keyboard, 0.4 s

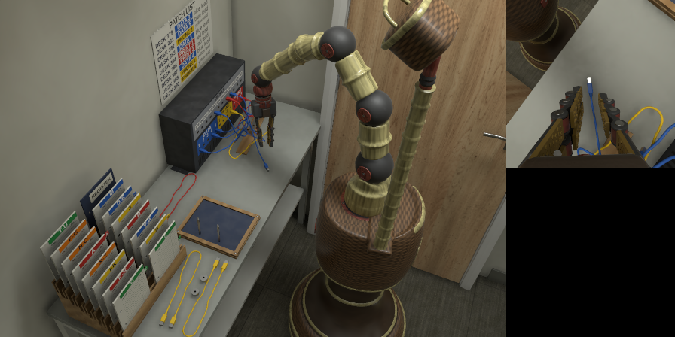R 48 1372 1532, 6 97 -24, -97 0 -25, 24. Camera 2308, 0 71 71, 100 0 0

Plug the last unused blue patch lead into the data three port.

> f35 q2
